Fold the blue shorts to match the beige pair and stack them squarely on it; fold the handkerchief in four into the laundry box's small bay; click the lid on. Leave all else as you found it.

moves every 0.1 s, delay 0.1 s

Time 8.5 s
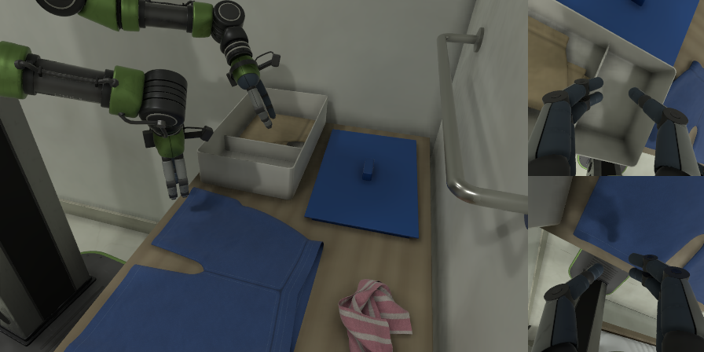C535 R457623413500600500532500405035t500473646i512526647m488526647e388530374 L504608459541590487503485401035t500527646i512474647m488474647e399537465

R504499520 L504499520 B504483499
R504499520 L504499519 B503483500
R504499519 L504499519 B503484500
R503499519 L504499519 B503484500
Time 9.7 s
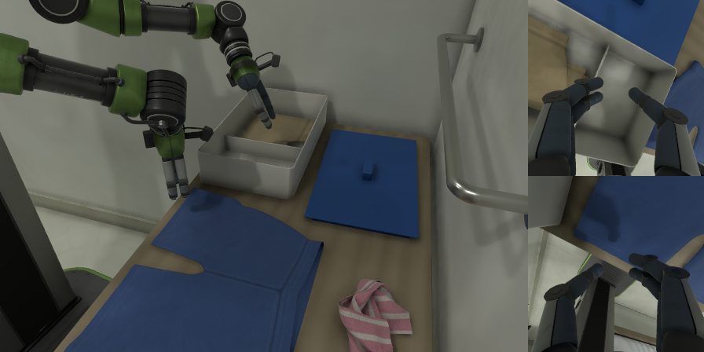C535 R457623413500600500532500405035t500473646i512526647m488526647e395523366 L504608459541590487502485401035t500527646i512474647m488474647e404536450

R502499511 L501499511 B502491500
R502499509 L501499509 B501492500
R501499508 L501499508 B501493499
R500499507 L501499507 B501494499
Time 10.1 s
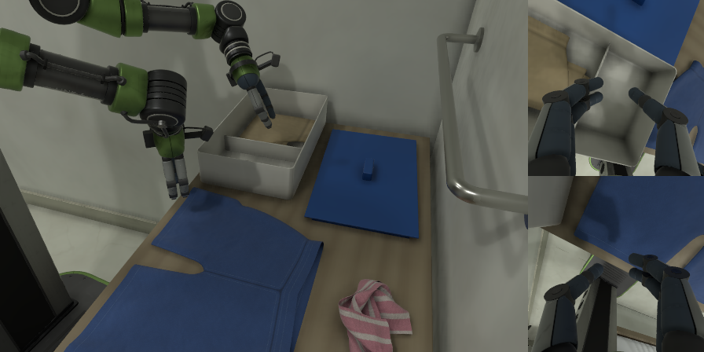C535 R457623413500600500532500405035t500473646i512526647m488526647e397520365 L504608459541590487502485401035t500527646i512474647m488474647e405536448

R499499506 L500499506 B501495500
R500499504 L500499504 B501496501
R500499503 L499499503
hold
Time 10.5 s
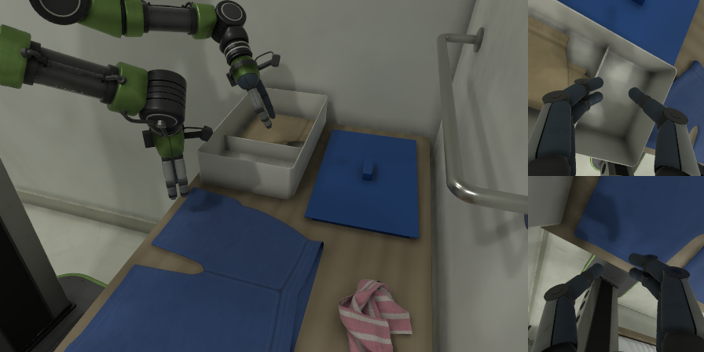C535 R457623413500600500532500405035t500473646i512526647m488526647e398519365 L504608459541590487502485401035t500527646i512474647m488474647e406536447

hold
hold
L499499500
hold
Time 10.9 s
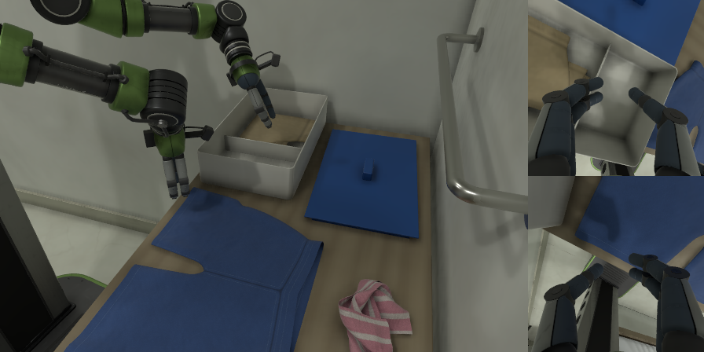C535 R457623414500600500532500405035t500473646i512526647m488526647e398518365 L504608460541591487502485401035t500527646i512474647m488474647e406536447

L499499499
hold
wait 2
Re499503499
hold
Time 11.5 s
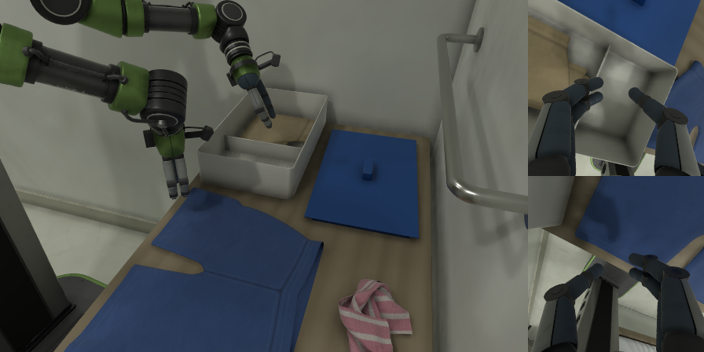C535 R457623414500600500532500405035t500473646i512526647m488526647e398519365 L504608460541591487502485401035t500527646i512474647m488474647e406536447

Re494511497 Le499506500
R499498500e492515496 Le499509499
Re490520495 Le498512499
Re490521495 L499498500e498514499
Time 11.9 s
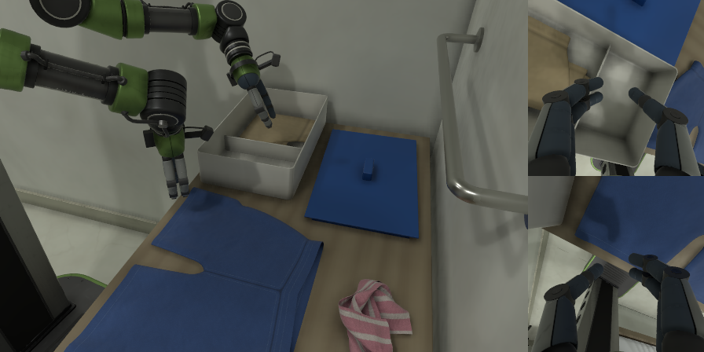C535 R457623414500600500532500405035t500473646i512526647m488526647e395524364 L504608460541590487502485401035t500527646i512474647m488474647e405539447

R499498499e490522495 Le498515499
Re490524495 L499498500e498517499
Re490525495 Le497519499
Re491527496 Le498521499
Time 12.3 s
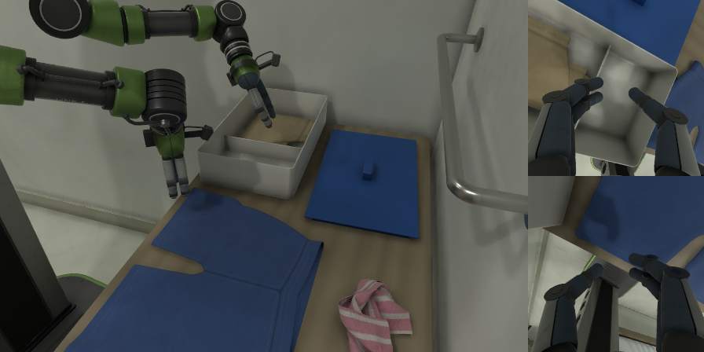C535 R457622414500600500532500405035t500473646i512526647m488526647e392532362 L504608460541590487502485401035t500527646i512474647m488474647e404544446

Re491528496 Le498523499
R499499500e492529496 Le498524499
Re493529497 Le499525499
Re494529497 Le499525500
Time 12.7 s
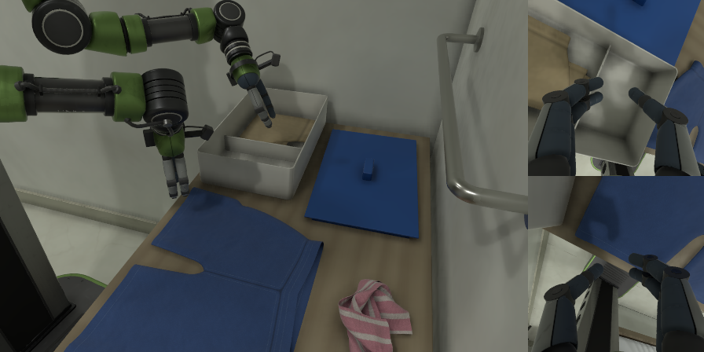C535 R457622414500600500532500405035t500473646i512526647m488526647e388542360 L504608460541590487503485401035t500527646i512474647m488474647e403553446

Re495528498 Le500525500
Re496528498 Le500525500
Re496528498 Le501525500
Re497527499 Le502526501
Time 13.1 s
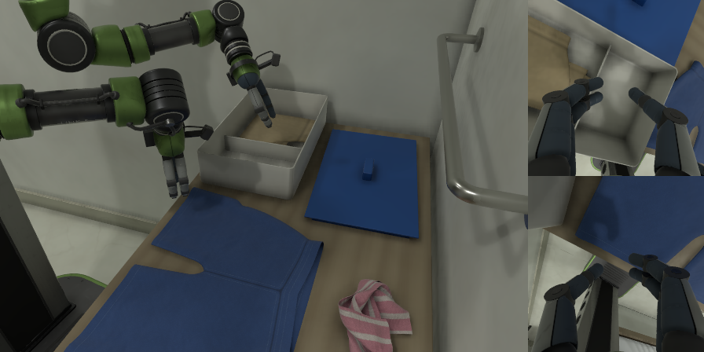C535 R457622414500600500532500405035t500473646i512526647m488526647e386552359 L504608460541591487503485401035t500527646i512474647m488474647e403562446

Re498527499 Le502526501
Re499527499 Le503526501
Re500527500 Le504526502
Re500526500 Le504526502
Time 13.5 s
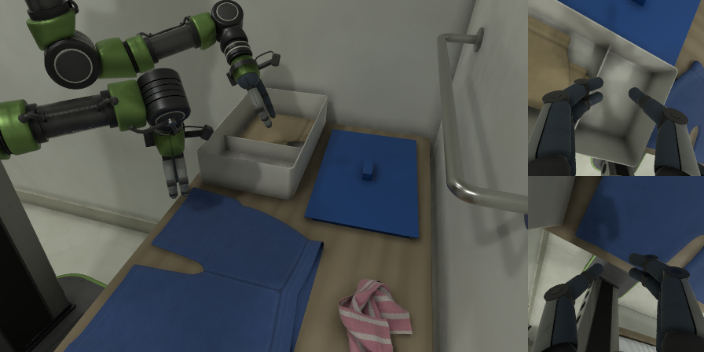C535 R457622414500600500532500405035t500473646i512526647m488526647e385562359 L504608460541591487503485401035t500527646i512474647m488474647e404571446

Re501526500 Le505525502
Re501525501 Le505525503
Re502525501 Le506525503
Re503525501 Le506525503
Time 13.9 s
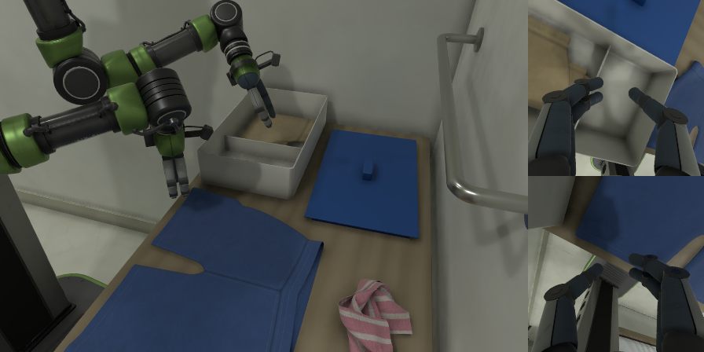C535 R457622414500600500532500405035t500473646i512526647m488526647e385571359 L504607460541590487503485401035t500527646i512474647m488474647e405580447

Re503524501 Le507525503
Re504524502 Le507524503
Re504522502 Le508523504
R499500500e504519502 Le507520503
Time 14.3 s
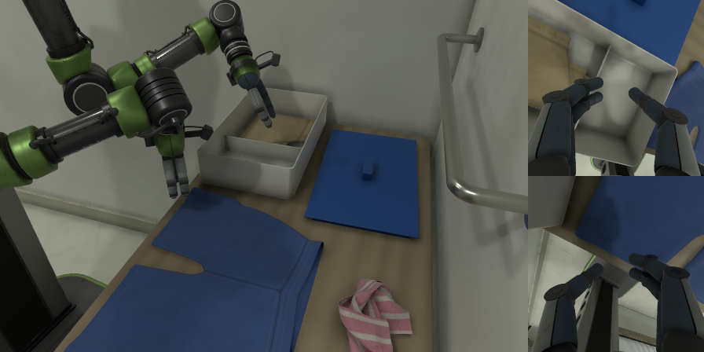C535 R457622414500600500532500405035t500473646i512526647m488526647e386579359 L504607460541590487502485401035t500527646i512474647m488474647e408588448

Re504515502 Le506516503
Re503512501 Le505513502
Re503510501 L499500499e504511502
R499500499 Le504509502
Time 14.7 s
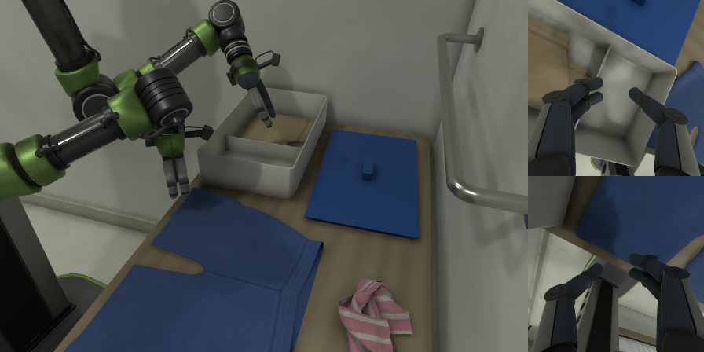C535 R457622414500600500532500405035t500473646i512526647m488526647e387584360 L504607460541590487503485401035t500527646i512474647m488474647e409593449

hold
hold
hold
hold
